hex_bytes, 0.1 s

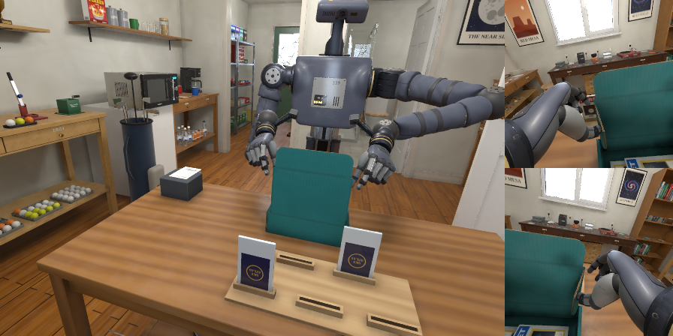R 65 285 739, 26 79 -55, -53 -35 -77, 30, tips 16 16 125, 15 77 125, 7 44 74, -10 40 66, -21 39 60. L 284 285 666, -54 80 -28, 4 36 93, 31, tips 15 -14 125, 15 -77 125, 7 -44 75, -10 -40 66, -21 -39 60. Base. Camera 477, 1 35 94, 100 -3 0

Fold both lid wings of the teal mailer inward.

8008058058328067EAAF58008008008008008008008008008008008008008008008078008047DF80B80EB1C800800800800800800800800800800800800800800800800800800
